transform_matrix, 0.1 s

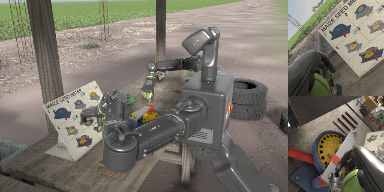R 434 -346 108, -1 1 -100, -16 99 2, 5, tips 18 32 107, 18 60 108, 7 45 63, -10 43 56, -22 42 51. L 454 250 202, 26 2 -96, -96 9 -26, 15, tips 17 -26 106, 17 -69 108, 6 -43 74, -10 -40 66, -22 -39 60. Base. Camera -180 1049 714, 40 -85 -35, -91 -42 -2
right matrix: -0.987 -0.158 -0.012 0.434 -0.158 0.987 0.014 -0.346 0.010 0.016 -1.000 0.108; gripper: 0.005; thumb: 0.018 0.032 0.107; index: 0.018 0.060 0.108; middle: 0.007 0.045 0.063; ring: -0.010 0.043 0.056; little: -0.022 0.042 0.051
left matrix: -0.087 -0.961 0.264 0.454 -0.995 0.095 0.016 0.250 -0.040 -0.261 -0.964 0.202; gripper: 0.015; thumb: 0.017 -0.026 0.106; index: 0.017 -0.069 0.108; middle: 0.006 -0.043 0.074; ring: -0.010 -0.040 0.066; little: -0.022 -0.039 0.060
base: 0.000 0.000 0.000

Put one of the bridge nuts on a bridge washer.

right matrix: -0.987 -0.158 -0.012 0.434 -0.158 0.987 0.014 -0.345 0.009 0.016 -1.000 0.105; gripper: 0.000; thumb: 0.017 0.036 0.105; index: 0.019 0.053 0.104; ring: -0.011 0.042 0.056; little: -0.021 0.041 0.051
left matrix: -0.087 -0.961 0.264 0.454 -0.995 0.095 0.016 0.250 -0.041 -0.262 -0.964 0.202; ring: -0.010 -0.041 0.065; little: -0.021 -0.039 0.059
